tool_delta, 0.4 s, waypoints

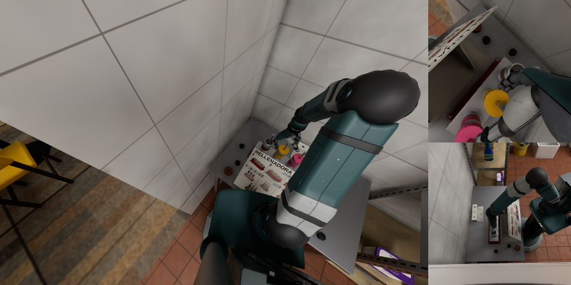R 398 689 370, 46 80 -39, -61 60 51, 92, tips 15 -6 124, 24 100 125, 7 102 125. Base. Camera 931, 0 86 51, 100 0 0

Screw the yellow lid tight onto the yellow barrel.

R500505499500564585498t500499500i500500500m499493501 B500500499
